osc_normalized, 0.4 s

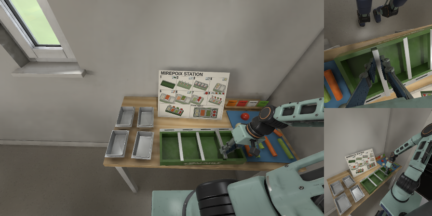R 293 -180 945, 3 24 -97, -1 97 24, 15. Base. Camera -1 134 1578, 67 -1 -74, -1 -100 0

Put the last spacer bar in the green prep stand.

[-0.003, -0.004, -0.051, 0.000, 0.016, 0.000, 1.00, 0.000, 0.000, 0.000]
